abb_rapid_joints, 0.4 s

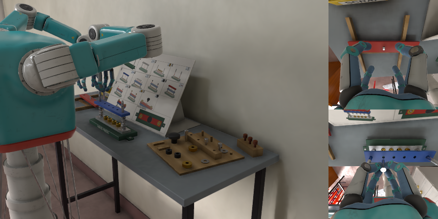R joints 99 17 -72 95 -84 90 53, 352 58 157, 0 0 -100, -72 -69 0, 9, tips 0 -10 123, 11 0 123, 0 12 123, -12 0 123. L joints 97 79 -107 108 -79 65 -8, 438 364 87, 0 0 -100, 63 -77 0, 70, tips 0 42 124, 42 0 123, 0 -42 123, -42 0 124. Torso joints 397. Base. Camera -266 -1102 506, 59 74 -32, 78 -62 -1
T_ROB_R: MoveAbsJ [99.0,17.3,-72.5,94.6,-83.9,89.5,53.3], vmax, fine, tool0;
T_ROB_R: g_MoveTo 9.1;
T_ROB_R: Set_thumb [0.0,-10.4,123.2];
T_ROB_R: Set_index [10.8,0.0,123.5];
T_ROB_R: Set_middle [0.0,12.1,123.3];
T_ROB_R: Set_ring [-11.8,0.0,122.9];
T_ROB_L: MoveAbsJ [97.0,79.2,-106.7,108.3,-78.7,65.1,-8.1], vmax, fine, tool0;
T_ROB_L: g_MoveTo 70.4;
T_ROB_L: Set_thumb [0.0,42.2,123.6];
T_ROB_L: Set_index [42.2,0.0,123.4];
T_ROB_L: Set_middle [0.0,-41.6,123.4];
T_ROB_L: Set_ring [-41.8,0.0,123.6];
Set_torso [396.7];
Set_base [0.0,0.0,0.0];

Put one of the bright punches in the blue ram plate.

T_ROB_R: MoveAbsJ [97.6,16.9,-73.9,94.6,-85.5,88.2,53.1], vmax, fine, tool0;
T_ROB_R: g_MoveTo 0.0;
T_ROB_R: Set_thumb [0.0,-1.1,118.3];
T_ROB_R: Set_index [-3.3,0.0,115.4];
T_ROB_R: Set_middle [0.0,-2.0,115.3];
T_ROB_R: Set_ring [1.3,0.0,115.7];
T_ROB_L: g_MoveTo 70.3;
T_ROB_L: Set_index [42.5,0.0,123.5];
T_ROB_L: Set_ring [-41.7,0.0,123.6];
Set_base [0.1,0.0,0.0];
